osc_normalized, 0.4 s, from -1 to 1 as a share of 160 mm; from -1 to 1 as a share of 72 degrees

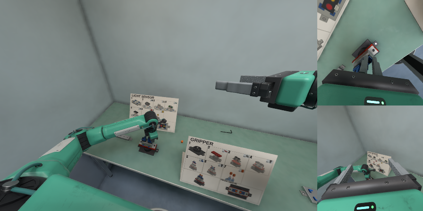R 437 -104 1506, 64 70 -32, 71 -69 -11, 110. L 522 173 991, 1 0 -100, -82 -57 -1, 13. Base. Head 15 40. Camera 138 22 1637, 74 20 -64, 26 -96 0

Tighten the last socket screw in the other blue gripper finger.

[0.000, 0.000, 0.000, 0.000, 0.000, 0.000, -1.00, -0.027, -0.007, 0.000, 0.005, 0.002, -0.562, 0.99, 0.000, 0.000, 0.000, 0.000, 0.000]
